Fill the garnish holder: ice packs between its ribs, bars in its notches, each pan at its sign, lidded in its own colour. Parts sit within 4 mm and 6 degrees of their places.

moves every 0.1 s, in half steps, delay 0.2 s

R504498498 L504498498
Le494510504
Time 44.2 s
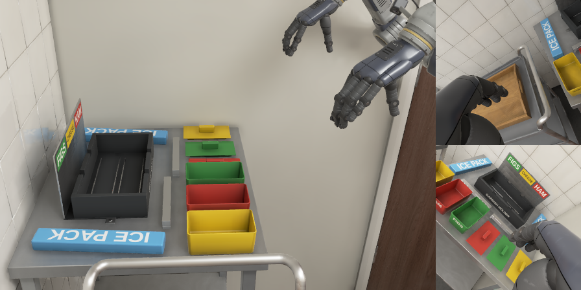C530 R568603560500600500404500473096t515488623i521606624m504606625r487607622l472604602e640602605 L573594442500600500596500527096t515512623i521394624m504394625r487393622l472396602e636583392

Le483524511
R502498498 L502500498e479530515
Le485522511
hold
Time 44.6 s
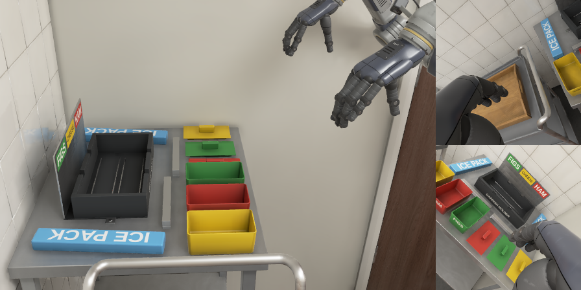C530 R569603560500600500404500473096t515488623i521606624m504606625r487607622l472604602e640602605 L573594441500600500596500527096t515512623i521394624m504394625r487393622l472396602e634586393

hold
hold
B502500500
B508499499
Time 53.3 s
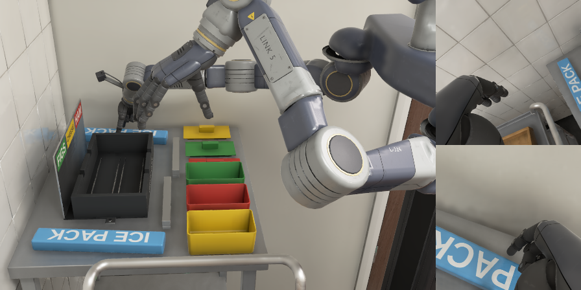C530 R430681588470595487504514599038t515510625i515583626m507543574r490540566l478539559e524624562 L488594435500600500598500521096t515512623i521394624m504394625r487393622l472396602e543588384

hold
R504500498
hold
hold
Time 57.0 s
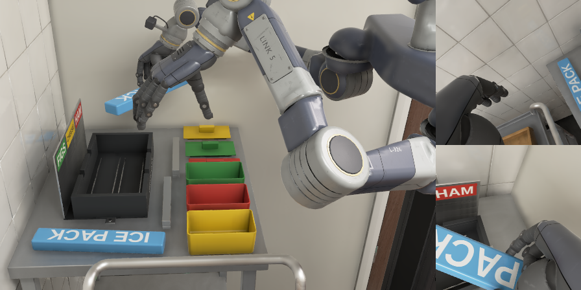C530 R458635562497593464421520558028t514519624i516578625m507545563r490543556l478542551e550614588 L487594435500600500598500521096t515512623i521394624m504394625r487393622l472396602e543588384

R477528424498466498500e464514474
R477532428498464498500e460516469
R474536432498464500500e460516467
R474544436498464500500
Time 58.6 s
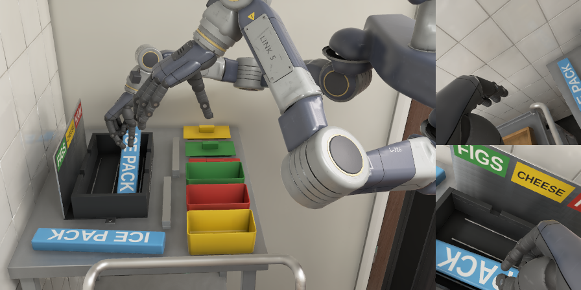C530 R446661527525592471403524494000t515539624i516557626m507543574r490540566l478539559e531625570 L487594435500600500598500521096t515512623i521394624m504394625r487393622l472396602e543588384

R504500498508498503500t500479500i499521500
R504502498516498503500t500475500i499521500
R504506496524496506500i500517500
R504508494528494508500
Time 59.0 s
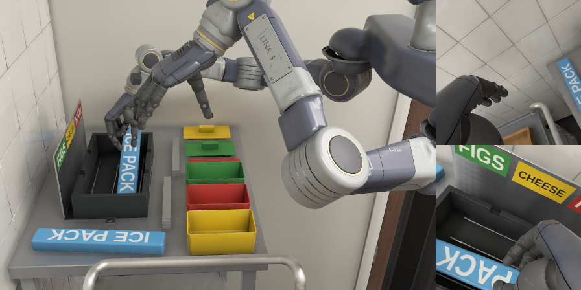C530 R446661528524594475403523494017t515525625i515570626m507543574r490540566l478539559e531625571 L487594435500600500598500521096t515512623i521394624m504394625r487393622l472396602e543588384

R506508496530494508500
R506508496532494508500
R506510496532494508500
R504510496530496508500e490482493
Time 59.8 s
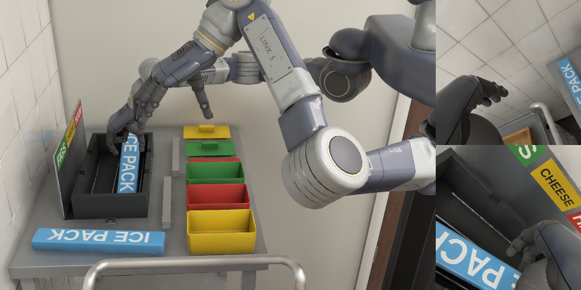C530 R446666528513597518401514495036t515512625i515582626m507543574r490540566l478539559e528620569 L487594435500600500598500521096t515512623i521394624m504394625r487393622l472396602e543588385

hold
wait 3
R502500500
hold
hold
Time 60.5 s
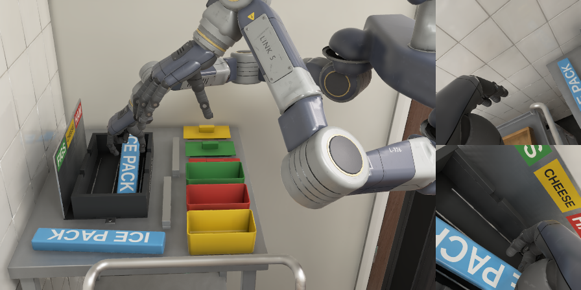C530 R447666529512597523401513495036t515512625i515582626m507543574r490540566l478539559e528619569 L487594435500600500598500521096t515512623i521394624m504394625r487393622l472396602e543588385

R500502498
R498506498500498500500
R500512498
R502518498
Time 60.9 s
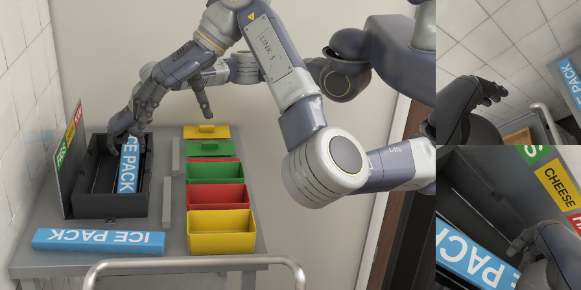C530 R446667529512597522401513495036t515512625i515582626m507543574r490540566l478539559e528620569 L487594435500600500598500521096t515512623i521394624m504394625r487393622l472396602e543588385

R504524498
R504526498
R502522500
R502516500
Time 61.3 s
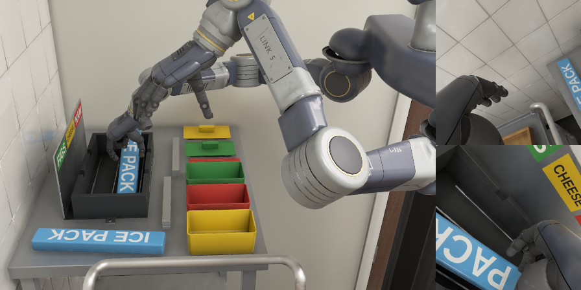C530 R446671528512597523401514494036t515512625i515582626m507543574r490540566l478539559e528622568 L487594435500600500598500521096t515512623i521394624m504394625r487393622l472396602e543588385

hold
R502500498
hold
hold
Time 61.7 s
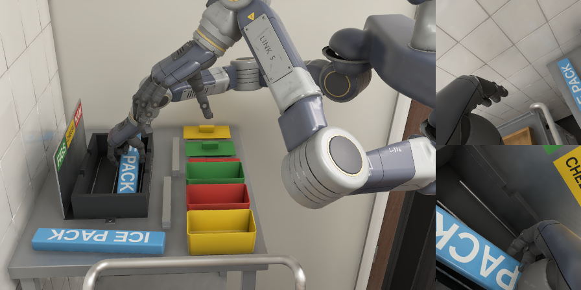C530 R446675529512597523401514494036t515512625i515582626m507543574r490540566l478539559e528624568 L487594435500600500598500521096t515512623i521394624m504394625r487393622l472396602e543588385

Rt500505500i500497500
Rt500506500
Ri500496500
Rt500499500i500495500
Rt500500499i500499500
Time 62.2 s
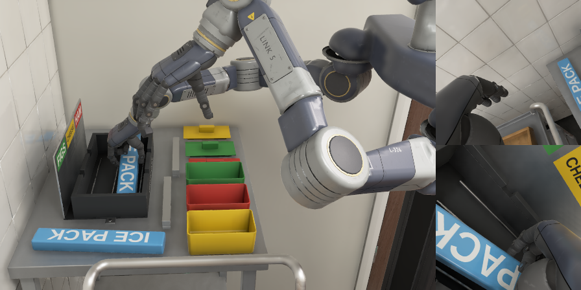C530 R446675528512597523401514494031t515515625i515580626m507543574r490540566l478539559e528624568 L487594435500600500598500521096t515512623i521394624m504394625r487393622l472396602e543588385

Rt501513498i501488498m500500499r500500499l500500499
Rt501527494i502477494m500500497r500500497l501500497
Rt502534491i503469491
Rm500500497r500500497l501501497
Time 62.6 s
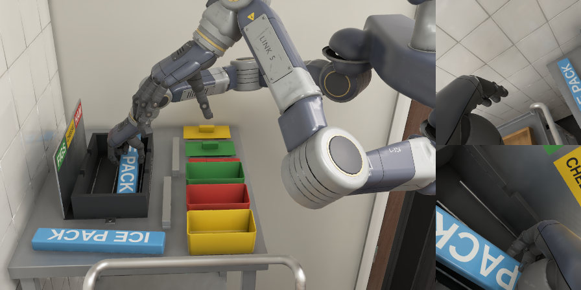C530 R446675528512597523401514494029t516516624i515577626m507543573r490540565l478539559e528624568 L487594435500600500598500521096t515512623i521394624m504394625r487393622l472396602e543588385

R502492498t503535490i505468490m500500497r500500497l501501498
R502488496i505468490m500500497r500500497l500500498
R501486492498500498500m500500497r500500497l500500498
R501488490492502495500
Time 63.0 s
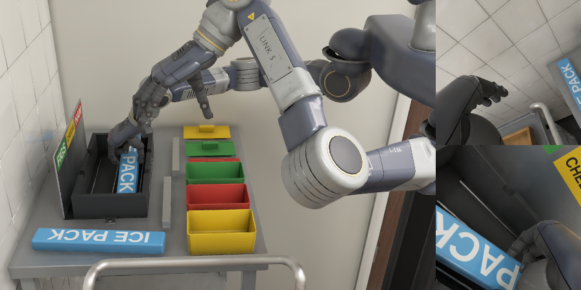C530 R446675528512597523401514494028t515517624i517576625m507543569r490540561l479540555e528624568 L487594435500600500598500521096t515512623i521394624m504394625r487393622l472396602e543588385

R500490494484502493500t503534490m500500497r500501497l500501498
R500490500479502489500e496498496
R500492504477504486500m500500497l500501498e496498496
R500494502481504489500m500501498r499501499
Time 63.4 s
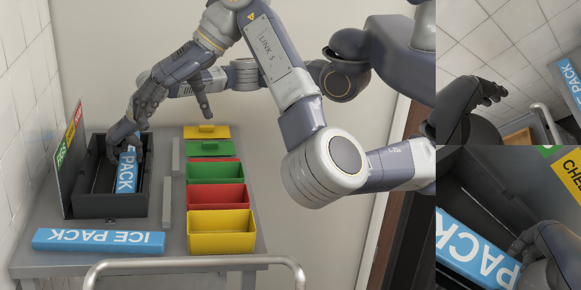C530 R446674527517598514402518494028t515517624i516576625m507543566r490541558l479540553e528624567 L487594435500600500598500520096t515512623i521394624m504394625r487393622l472396602e543588385

R502496500488502493500
hold
Rm500501499r500501499l500501500
hold
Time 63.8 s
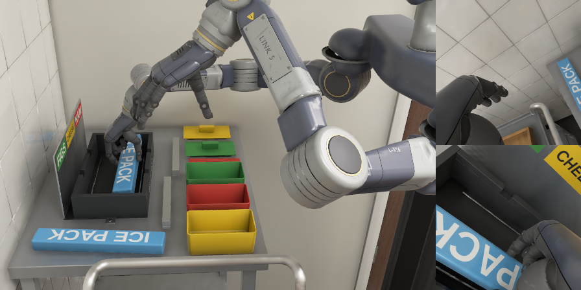C530 R446673527524597502403524493028t515517624i515576625m507544563r490541557l478541551e527624567 L487594435500600500598500521096t515512623i521394624m504394625r487393622l472396602e543588385

hold
R502498498498500504500
R500500500498500506500
R502502500
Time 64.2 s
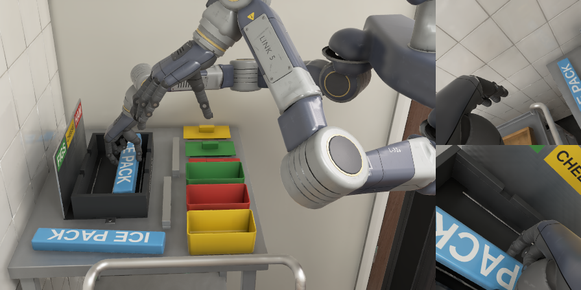C530 R446673527524597502403524493028t515517624i515576625m507545563r490542556l478542551e527624567 L487594435500600500598500521096t515512623i521394624m504394625r487393622l472396602e543588385

R504506498500500502500
R506516498
R508524499
R506520498
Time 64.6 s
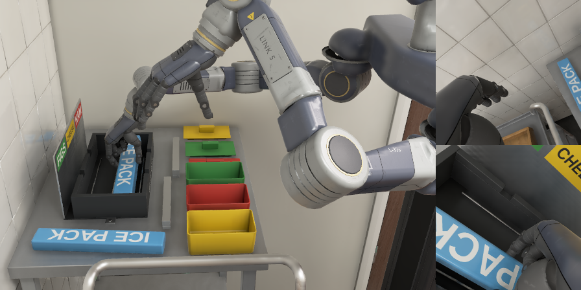C530 R445675527521598501403521493028t515517624i515576625m507545562r490542556l478542551e529626568 L487594435500600500598500521096t515512623i521394624m504394625r487393622l472396602e543588385

R504512498
R504504498
R504498498
hold
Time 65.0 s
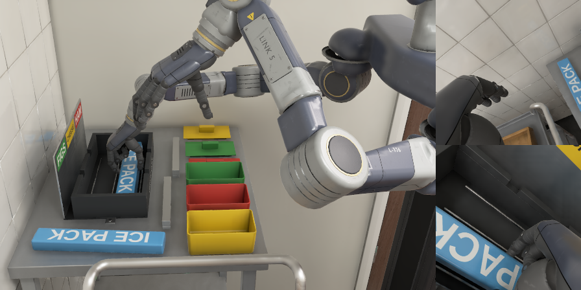C530 R446680527521598501403521493028t515517624i515576625m507545562r490542556l478542551e530629568 L487594435500600500598500521096t515512623i521394624m504394625r487393622l472396602e543588385

hold
R502498500
R502500500498500500500
R504502498
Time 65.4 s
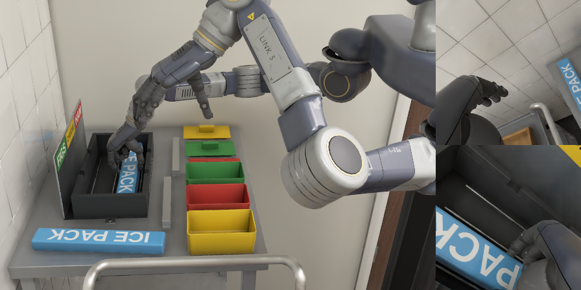C530 R446681527521598501403521493028t515517624i515576625m507545562r490542556l478542551e530629568 L487594435500600500598500521096t515512623i521394624m504394625r487393622l472396602e543588385

R504502498
R500500498
hold
R502496498500500504500
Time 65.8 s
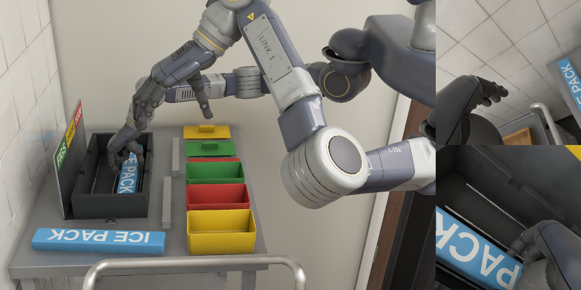C530 R446682527522598500403522493028t515517624i515576625m507545562r490542556l478542551e530630568 L487594435500600500598500521096t515512623i521394624m504394625r487393622l472396602e543588385

R504498498499500508500
R504500498499500508500
R504500498
R504498498500500502500
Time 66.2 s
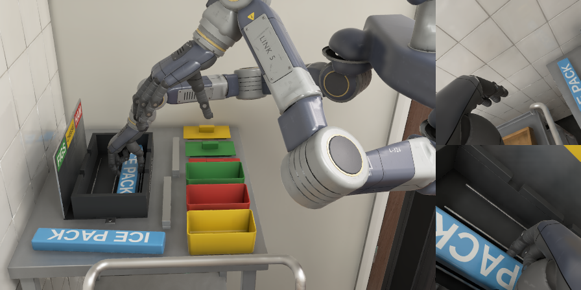C530 R446683527518598499402518493029t515517624i515576625m507545562r490542556l478542551e531631568 L487594435500600500598500520096t515512623i521394624m504394625r487393622l472396602e543588385

Re498494500
hold
hold
R502498498t502526494i502475494r500501500
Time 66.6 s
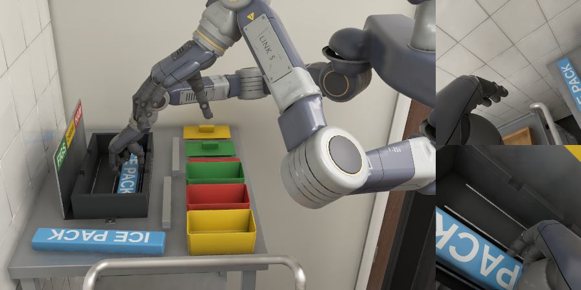C530 R446683527517599499402517493029t515517624i515576625m507545562r490542556l478542551e532632569 L487594435500600500598500520096t515512623i521394624m504394625r487393622l472396602e543588385

Rt501509499i501491499
Rt500499500i500501500r500499500
Rt500498500i500502500r500499500
Rt500498500i500503500
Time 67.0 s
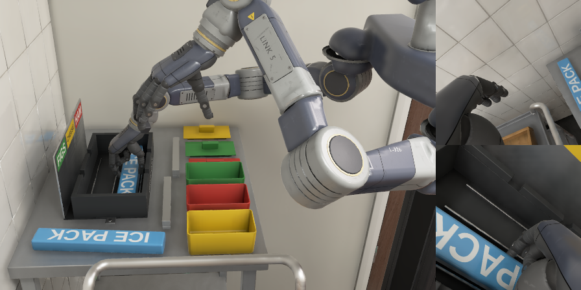C530 R446683527517599499402517493030t515516624i515577625m507545562r490543556l478542551e532632569 L488594435500600500598500521096t515512623i521394624m504394625r487393622l472396602e543588384

R502494500t500497500i500504500
R502482500t500496500m500499505r500500503l500498503
R504464498t500497500i500501500m500498507r500499504l500499503
R504446498m500499508r500499507l500499504
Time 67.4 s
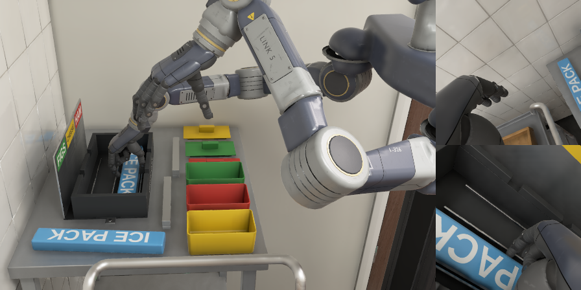C530 R446682527517599499402517493035t515513624i515581625m507545563r490542557l478542551e532631569 L487594435500600500598500521096t515512623i521394624m504394625r487393622l472396602e543588384

R504436496502498500500m500500506
R503440486504486504500t500501500m500500504r500499504l501498504e488470499
R502452470506474506500m500500503r500500502e486472495
R499464456506466506500r500500502l501499503
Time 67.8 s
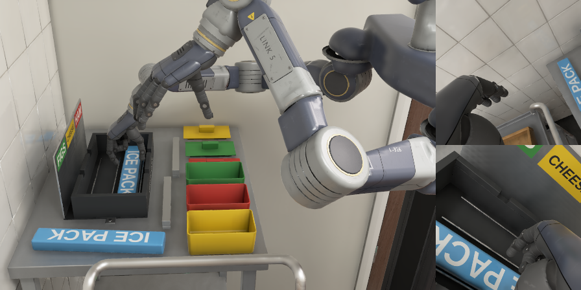C530 R446671527516599500402516491037t515511624i515581625m507544572r490541564l478540556e531627570 L488594435500600500598500521096t515512623i521394624m504394625r487393622l472396602e543588384

R497472446506464506500t500501500
R498480440505466508500
R500484438503466508500
R500488438503464508500
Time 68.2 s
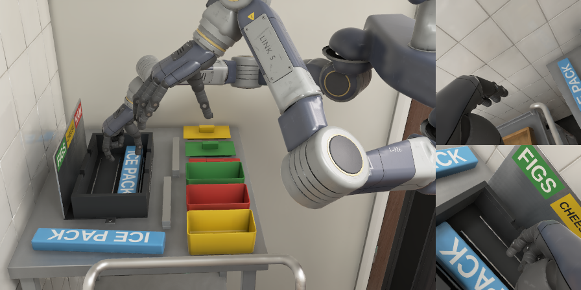C530 R445663517510599508406512467036t515512625i515581625m507543574r490540566l479539559e528623568 L487594435500600500598500521096t515512623i521394624m504394625r487393622l472396602e543588384

R498492438503464508500e480496473
R498494438503466510500e482494475
R498496438501466510500
R500498436501464510500
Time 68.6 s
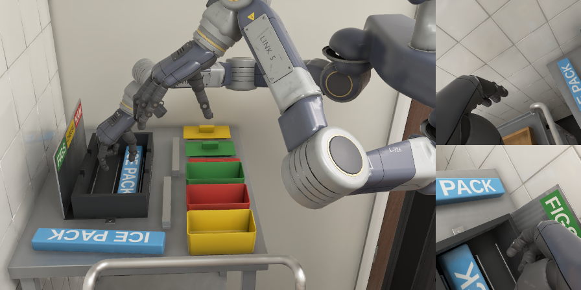C530 R444661503501599513418508443035t515512625i515581625m507543574r490540566l479539559e524622563 L487594435500600500598500521096t515512623i521394624m504394625r487393622l472396602e543588384

R500502436501464510500
R498502438499466510500
R500504440499466510500
R500508440499464510500
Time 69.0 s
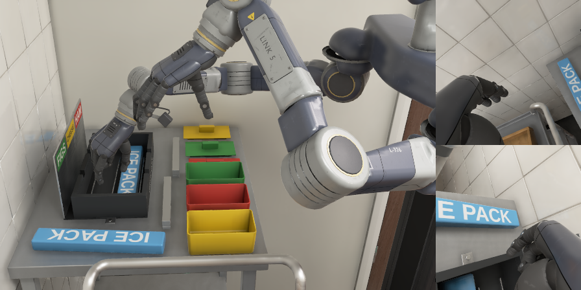C530 R443662489489599512437503423035t515512625i515581625m507543574r490540566l479539559e521623557 L487594435500600500598500521096t515512623i521394624m504394625r487393622l472396602e543588384

R498510440497464510500e486508463
R498512440497466510500
R500514442497466510500
R500520442495464510500
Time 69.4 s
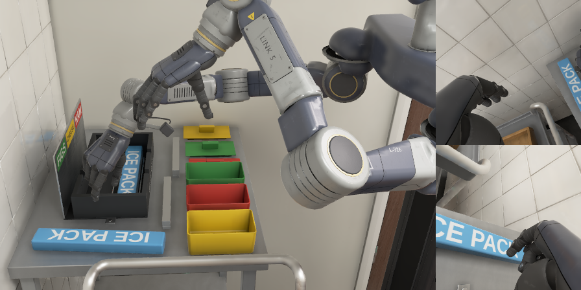C530 R442664476480598507460498408035t515512625i515581625m507543574r490540566l479539559e518625549 L487594435500600500598500520096t515512623i521394624m504394625r487393622l472396602e543588384

R499526446495464508500
R499532458495468508500
R500534470495472508500
R501532484496482506500
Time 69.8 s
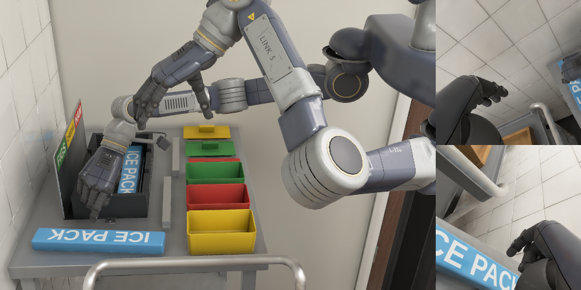C530 R441669463473596498486494401035t515512625i515581625m507543574r490540566l479539559e516629539 L487594435500600500598500521096t515512623i521394624m504394625r487393622l472396602e543588384

R504526494498492502500
R504514500500496502500
hold
hold
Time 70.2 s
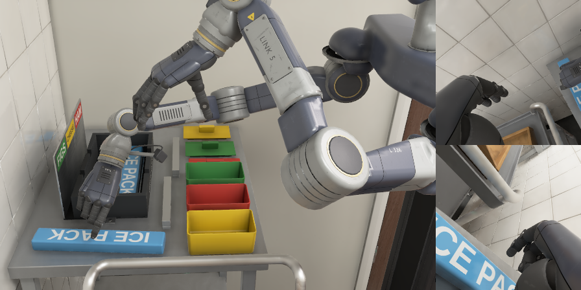C530 R441676460471595492498491400035t515512625i515581625m507544574r490540566l479539559e516633534 L487594435500600500598500521096t515512623i521394624m504394625r487393622l472396602e543588384

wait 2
R502500502t500498500i500502500
R502504504500502500500
R502512504
R502520502
R502524500
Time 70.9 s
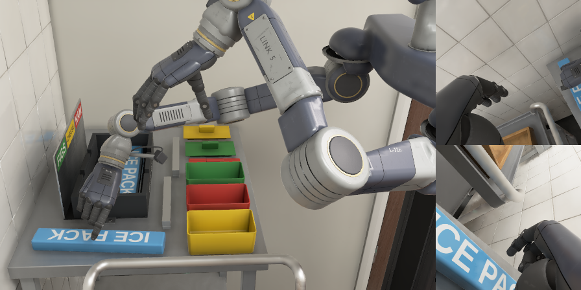C530 R441677460470595492498491400037t515511625i515583625m507543574r490540566l479539559e516634534 L487594435500600500598500521096t515512623i521394624m504394625r487393622l472396602e543588384

R504526500e498504494
R504524500
R502516500500500500500
hold
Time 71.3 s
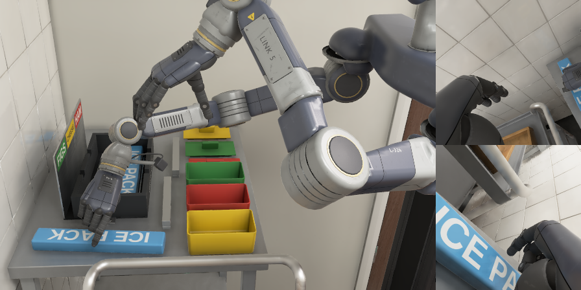C530 R441682460470595492498491400038t515510625i515583625m507544574r490540566l479539559e517636534 L487594435500600500598500521096t515512623i521394624m504394625r487393622l472396602e543588384

R502500500
hold
hold
Rt500504500i500496500
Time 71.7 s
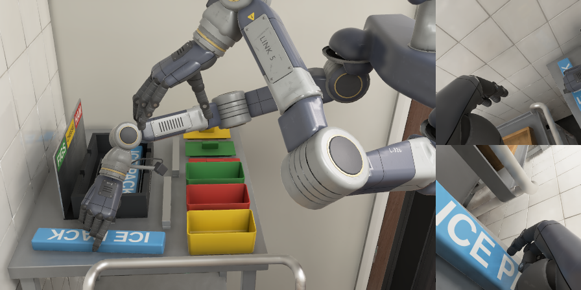C530 R440685460470595492498491400038t515510625i515583625m507544574r490540566l479539559e517636533 L487594435500600500598500521096t515512623i521394624m504394625r487393622l472396602e543588384

Rt500505500i500495500
Ri500495500
R504498500t500504500i500495500
Rt500504500i500500499
Rt500499500i500501500
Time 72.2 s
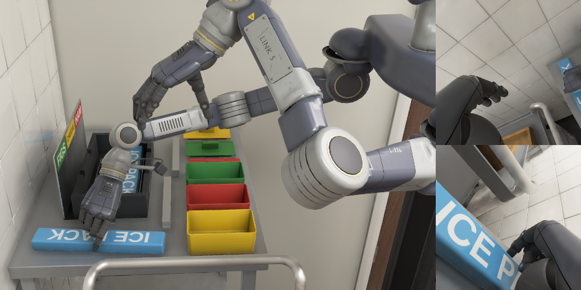C530 R440685460470595492498491400032t515515625i515579626m507543574r490540566l479539559e517636533 L487594435500600500598500521096t515512623i521394624m504394625r487393622l472396602e543588384

Rt501510498i501487498m500500499r500500499l500500499
Rt502522495i503474495m500500497r500500497l500500498
R502496500t503532491i504466490l501500497
R504482500i504468491m500500497r500500497
R506462502500502500500t503533491i505467490m500500497r500500497l501501497
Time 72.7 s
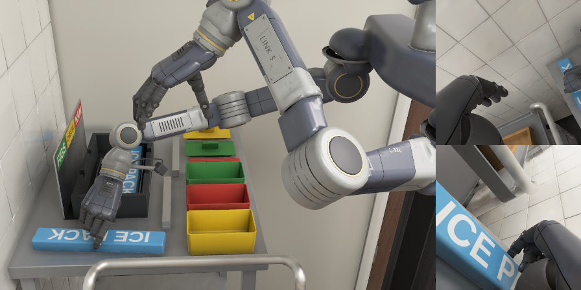C530 R440685460470595492498491400028t515517624i515576625m507544572r490540564l479539558e517636533 L487594435500600500598500521096t515512623i521394624m504394625r487393622l472396602e543588384

R522438505500512500500i505468490m500500497r500500497
R542422509498522500500t501534490m500500497r500500497l500500498
R551416517496528502500t503534490m500500497r500500497l500500498
R553416523498534502500e512470565
